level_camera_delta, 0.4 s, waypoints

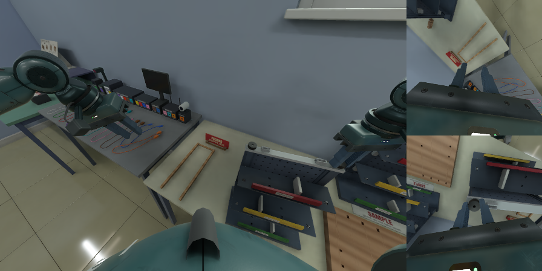R 382 308 232, 0 100 1, -100 0 -4, 25. L -214 268 311, 34 91 25, -94 35 -1, 34. Base. Head 0 42. Camera 641, 0 67 74, 100 0 0

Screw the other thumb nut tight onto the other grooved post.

R500501500500601502495 L500500500 B500500500
